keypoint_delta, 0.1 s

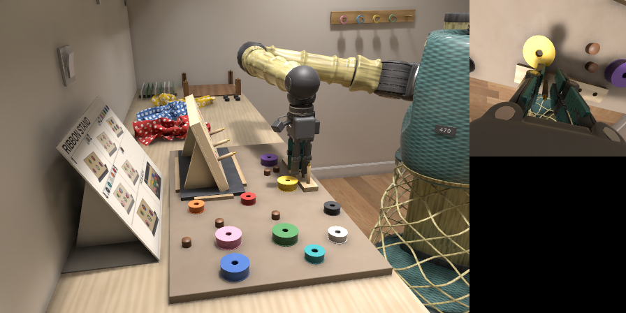R 168 414 949, 0 100 0, -15 0 99, 22. Base. Camera 1262, -1 37 93, 100 2 0

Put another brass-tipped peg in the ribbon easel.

R500500500497501521504501478 B500500500
